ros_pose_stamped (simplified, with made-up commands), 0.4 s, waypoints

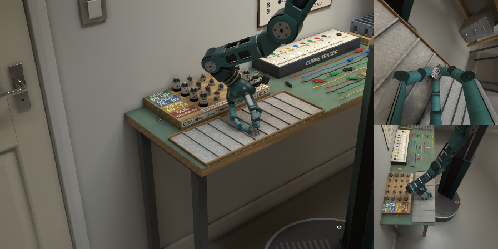R 306 -64 28, -24 65 -72, 76 59 28, 23, tips 0 -19 152, 17 10 152, -18 10 152. Base. Camera 588 1357 859, -4 -87 -49, -100 8 -4
pose: {position: {x: 0.3063, y: -0.0638, z: 0.0277}, orientation: {x: -0.362, y: -0.853, z: -0.274, w: 0.256}}
gripper: {position: 0.0228}
thumb: {thumb_x: 0.0000, thumb_y: -0.0195, thumb_z: 0.1516}
index: {index_x: 0.0168, index_y: 0.0097, index_z: 0.1522}
middle: {middle_x: -0.0175, middle_y: 0.0101, middle_z: 0.1524}
base: {forward: 0.0000, left: 0.0000, turn_left: 0.000}

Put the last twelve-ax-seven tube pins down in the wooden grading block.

pose: {position: {x: 0.3064, y: -0.0638, z: 0.0246}, orientation: {x: -0.362, y: -0.855, z: -0.276, w: 0.248}}
gripper: {position: 0.0016}
thumb: {thumb_x: 0.0000, thumb_y: -0.0155, thumb_z: 0.1506}
index: {index_x: 0.0108, index_y: 0.0057, index_z: 0.1492}
middle: {middle_x: -0.0105, middle_y: 0.0061, middle_z: 0.1494}
